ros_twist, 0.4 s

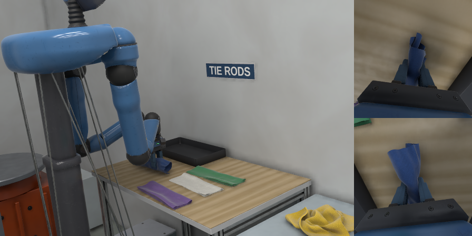R 376 66 896, 0 0 -100, -100 -6 0, 30. L 369 190 896, 0 0 -100, 100 6 0, 29. Base. Camera -689 -1557 1544, 59 78 -22, 78 -61 -9

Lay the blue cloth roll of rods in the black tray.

right_twist: {linear: {x: 0.032, y: 0.007, z: 0.026}, angular: {x: 0.00, y: 0.00, z: -0.03}}
right_gripper: {position: 0.025}
left_twist: {linear: {x: 0.036, y: 0.006, z: 0.023}, angular: {x: 0.00, y: 0.00, z: -0.03}}
left_gripper: {position: 0.024}
cmd_vel: {linear: {x: 0.000, y: 0.000}, angular: {z: 0.000}}
